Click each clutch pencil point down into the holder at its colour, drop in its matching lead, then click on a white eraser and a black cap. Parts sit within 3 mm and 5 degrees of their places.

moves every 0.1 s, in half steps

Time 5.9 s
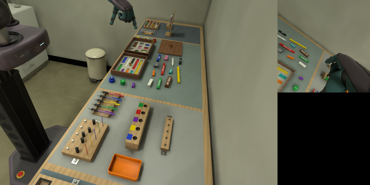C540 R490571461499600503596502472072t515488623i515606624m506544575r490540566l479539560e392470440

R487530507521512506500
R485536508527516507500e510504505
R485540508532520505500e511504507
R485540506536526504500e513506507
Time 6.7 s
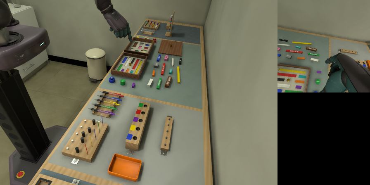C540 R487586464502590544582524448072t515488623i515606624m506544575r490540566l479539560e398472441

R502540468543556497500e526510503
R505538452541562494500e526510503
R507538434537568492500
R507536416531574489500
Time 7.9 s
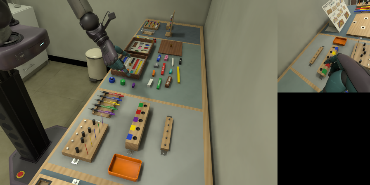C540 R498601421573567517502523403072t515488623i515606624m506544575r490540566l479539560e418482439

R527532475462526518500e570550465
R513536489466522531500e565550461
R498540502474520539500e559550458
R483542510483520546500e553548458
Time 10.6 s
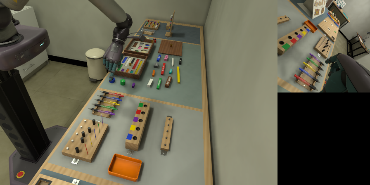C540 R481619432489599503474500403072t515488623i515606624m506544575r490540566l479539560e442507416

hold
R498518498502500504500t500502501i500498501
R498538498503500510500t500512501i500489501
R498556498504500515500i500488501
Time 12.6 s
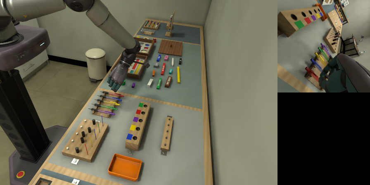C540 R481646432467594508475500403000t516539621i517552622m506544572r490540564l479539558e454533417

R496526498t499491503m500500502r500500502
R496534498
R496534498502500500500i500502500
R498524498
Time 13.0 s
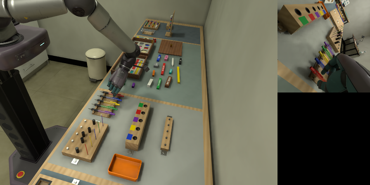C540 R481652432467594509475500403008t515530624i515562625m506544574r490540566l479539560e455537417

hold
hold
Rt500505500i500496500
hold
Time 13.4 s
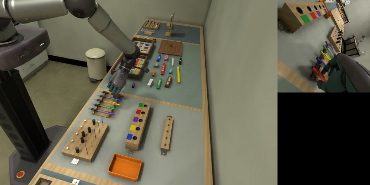C540 R481652432467594509475500403007t515531624i516562625m506544574r490540566l479539560e455538417

Rt500505500i500495500
Rt500505500i500495500
Rt500501500i500499500
Rt501505498i501495498m500500499r500500499l500500499
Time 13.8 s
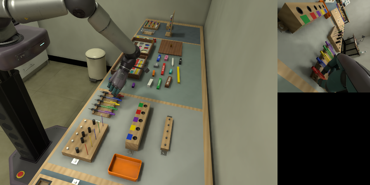C540 R481652432467594509475500403001t515535625i516559626m506544574r490540566l479539560e455538417

Rt501509496i502491496m500500497r500500497l501500497
Rt501511496i502489496
Rm500500497r500500497l501501497
Rm500500497r500500497l501500498
Rm500500497r500500497l500500498
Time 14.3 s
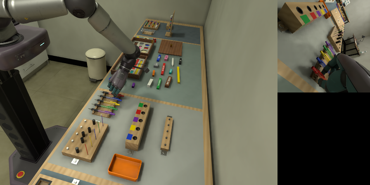C540 R481652432467594509475500403000t515536624i516557625m506544570r490540562l479540556e455538417

Rm500500497r500500497l500500498
hold
Rm500500497r500501497l500501498
R498494500
R496478500498500498500m500500497l500501498
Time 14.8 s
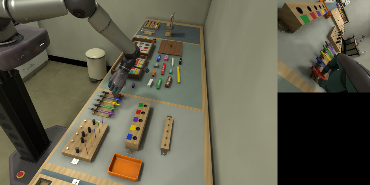C540 R481652432467594509475500403000t515536624i516557625m507544566r490541558l479541553e455538417

R496454500497500492500
R501430494496500483500m500501497r499501499
R507414487493500473500
R515420475492500467500
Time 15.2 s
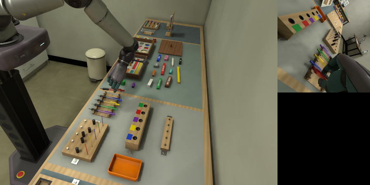C540 R482642431475597506475500403001t515536624i516557625m507545563r490541557l478541552e452528416

R520434468490500461500t502511497r500502499l500501499
R524448464490500459500
R526454463489500457500
R526456463489500457500
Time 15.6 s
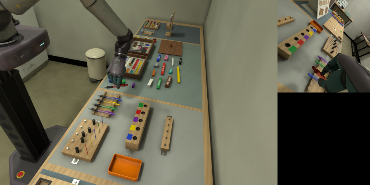C540 R486633426496600501475500403000t515536624i516557625m507545563r490543556l478542551e446514415

R524456462489500457500
R526458463489500457500
R526460461489500457500
R526464461487502456500
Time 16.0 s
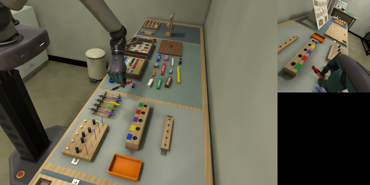C540 R493625418526596493475500403000t515536624i516558625m507545563r490543556l478542551e442506416

R524470460487500456500
R522476460489500457500
R521484458489500457500
R519488456489500457500
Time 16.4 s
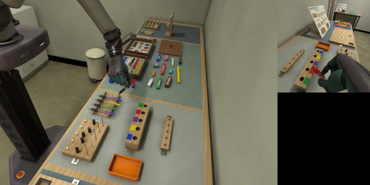C540 R499620411550585487475500403000t515536624i516558625m507545563r490543556l478542551e440503419

R519494458489500457500
R517500456489500457500
R517504456489500457500
R519506456489500455500
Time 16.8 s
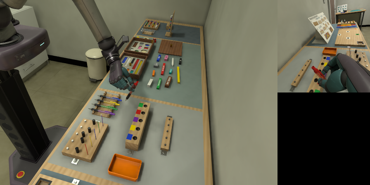C540 R503619403570568481475499403000t515536624i516558625m507545563r490543556l478542551e442506422

R521506456489500455500
R529510459489500457500e533558514
R536512464490500461500
R541514474491500469500
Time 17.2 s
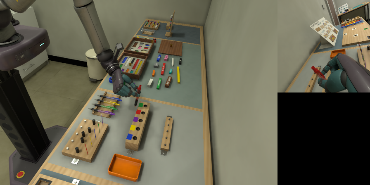C540 R509620396586547478475500403000t515536624i516558625m507545563r490543556l478542551e448515424

R538512482495500475500
R525508489
hold
hold
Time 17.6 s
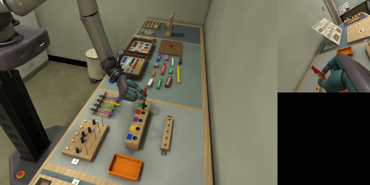C540 R515622394590537477475500403000t515536624i516558625m507545563r490543556l478542551e451522424

hold
R498516500
R498534500500500502500
R498548500503500510500
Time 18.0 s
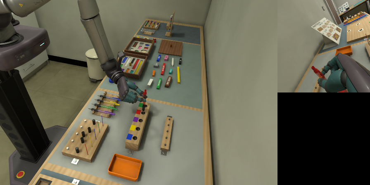C540 R515626394590537477475500403000t515536624i516558625m507545563r490543556l478542551e452524425

R498548498504500519500
R498540498506500521500
R498532498506500519500
R498518500505500513500
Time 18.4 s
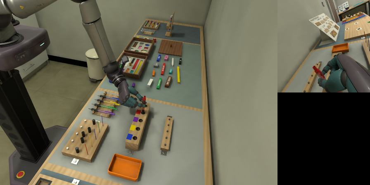C540 R515633394585548478475500403000t515536624i516558625m507545563r490543556l478542551e453527423

hold
R498500500
hold
R498498498
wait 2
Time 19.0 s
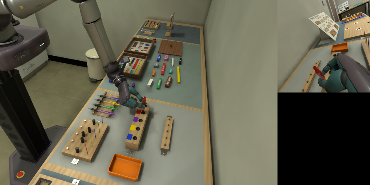C540 R515634394584550478475500403000t515536624i516558625m507545563r490543556l478542551e453527423

Rt501505498i501495498
Rt499500500i500499500
Rt500498500i500502500
Rt500496500i499504500
hold
Rm500500501
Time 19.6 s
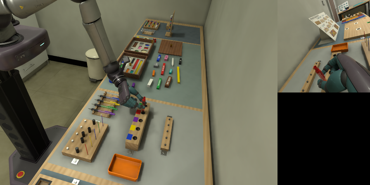C540 R515634394584550478475500403006t515532624i516561625m507545563r490543556l478542551e452527423

Rm500500502r500500503l500499501
Rt500499500i500501500m500499507r500499504l501498505
R498494498502500504500m500499504r500498507l500498504
R498486498503500512500m500499507r500499504l501498506
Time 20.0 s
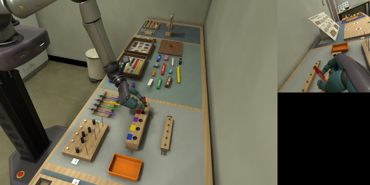C540 R515634394584550478475500403007t515531624i515563625m507544567r490542559l478540554e452527423

R498474498506500523500m500500505r500500503
R500464498509500531500m499500505r500500502l501500504
R502456498510500537500r500500502l500500502
R502456498507496543500m500500502
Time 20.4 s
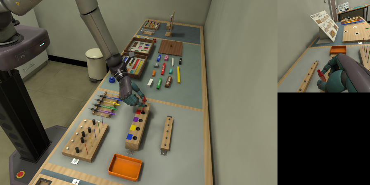C540 R515629393574564480475500403007t515531624i516563625m506544573r490541564l479539559e449518420

R502458500503492545500m500500501r500499501
R502464498499488544500r500499501
R502470500495484542500
R500474500491480541500
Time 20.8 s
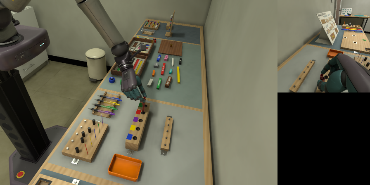C540 R515623394555582484481494402007t515531624i516563625m506544574r490541565l478539560e444510416

R500476502490478539500r500500501
R500478502490478539500
R500480502490478539500
R502482502490478537500
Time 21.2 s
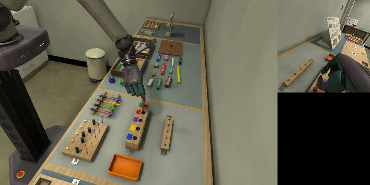C540 R514620394536592485497485401007t515531624i516563625m506544574r490541566l478539560e442507415

R502484502490480533500
R500486500493484525500
R498490500496490518500
hold
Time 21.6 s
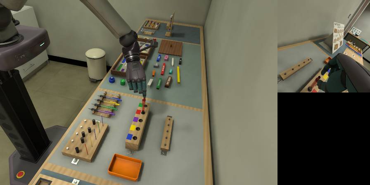C540 R514618394521596484510481402007t515531624i516563625m506544574r490541566l478539560e442507414

hold
hold
hold
R501506510
R504514521
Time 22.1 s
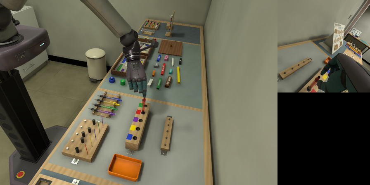C540 R514618395520597484511481402007t515531624i516563625m506544574r490541566l478539560e442507414

R504524523
R498528514
R495532506
R494538503500500500500
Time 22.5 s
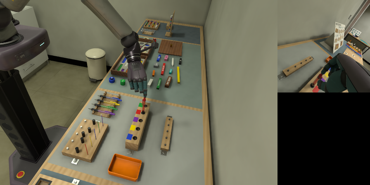C540 R515620398521596482511480403008t515531624i516564625m506544574r490541566l478539560e444510416

R496538504
hold
hold
R494536499i499497500
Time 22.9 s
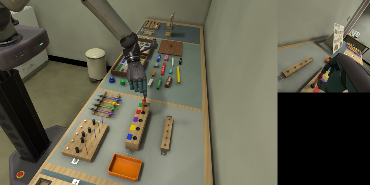C540 R515620398523595480510477403009t515531624i516565625m506544574r490541566l478539560e445511417

hold
R494532499i499496501
R496516498
R494498497
R484484500513508507500i500495499
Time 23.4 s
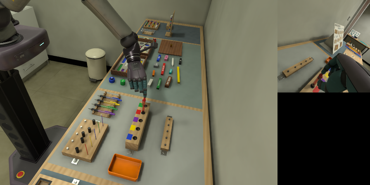C540 R515620398522596481511478403008t515531624i515564626m506544574r490541566l478539560e444510417

R469474505517520510500i500496499
R455474511519530512500
R446482514519534512500i500501500
R443496520521534514500i500502500
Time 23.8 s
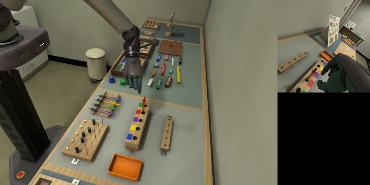C540 R509617400513598488497488401006t515531624i515561626m506544574r490541566l478539560e441506414

R441504524520534516500
R434516533520532520500i500502500
R428528546517528524500
R423544558515518530500
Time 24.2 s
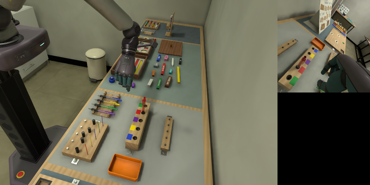C540 R497619406501600498478499402007t515531624i516563626m506544574r490541566l478539560e441507411

R424554566511508531500
R426562570510502533500
R428568569508500533500e534552524
R444578554509500531500
